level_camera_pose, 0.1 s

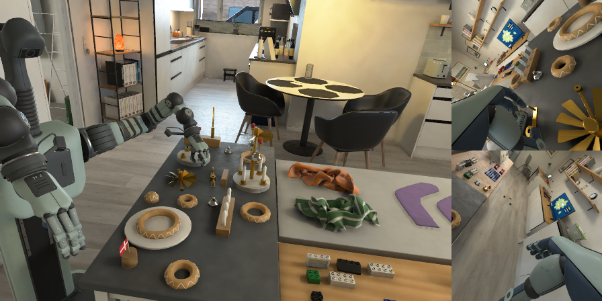R -265 371 427, 0 100 0, 83 0 -56, 81, tips 13 -10 103, 18 89 104, 3 90 105, -11 90 102. L -72 545 1056, 7 99 -9, -65 11 75, 24, tips 13 -14 90, 13 -65 92, 5 -36 62, -8 -34 55. Base. Camera 616, 3 41 91, 100 -6 0
R434593357500600500583500444081t500500500i500500500m500500500r500500500 L482636514507599491435511575024t500500500i500500500m500500500r500500500 B500500500

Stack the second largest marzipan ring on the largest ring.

L489636525508599493424510564025m500500499
